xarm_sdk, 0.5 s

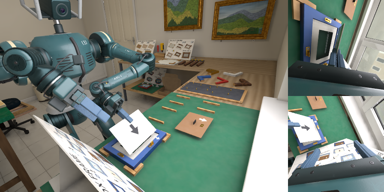R 522 -186 283, 47 41 -78, 88 -22 42, 110. L 424 13 120, 78 13 -61, 62 -1 79, 1. Base. Camera 853 -367 496, -60 68 -42, 78 62 -9
right.set_servo_cartesian([521.5, -185.7, 283.1, 151.6, -27.5, 90.1])
right.set_gripper_position(849)
left.set_servo_cartesian([423.6, 12.9, 120.3, 128.0, -4.8, 95.4])
left.set_gripper_position(8)
base.move(0.0, 0.0, 0.0)

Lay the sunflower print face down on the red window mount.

right.set_servo_cartesian([521.5, -185.7, 283.0, 151.6, -27.5, 90.1])
left.set_servo_cartesian([432.8, 15.1, 109.8, 127.2, -6.1, 94.1])
left.set_gripper_position(3)
base.move(0.0, -0.1, 0.0)
